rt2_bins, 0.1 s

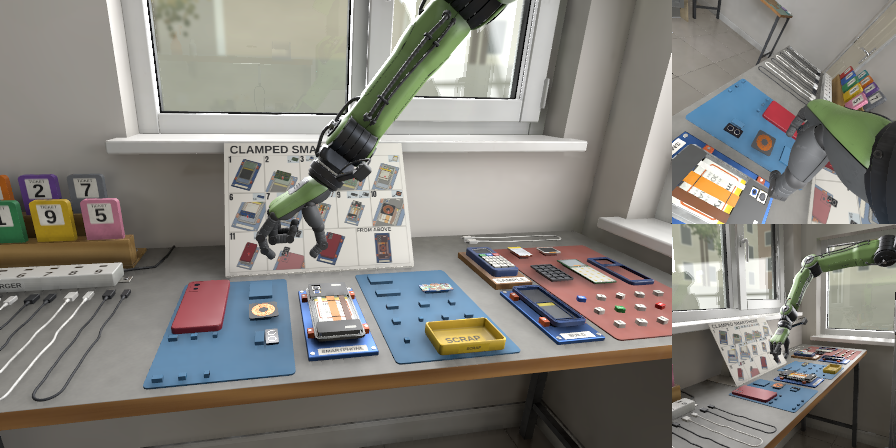R 348 -535 105, 0 0 -100, 100 3 0, 39, tips 15 10 117, 15 83 116, 6 44 75, -10 40 66. Base. Camera 383 94 375, -16 -93 -32, -99 17 2

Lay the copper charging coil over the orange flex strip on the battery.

0 138 131 136 128 128 129 160 128 130 127 128 128 129 128 128 128 128 128 128 128 128 128
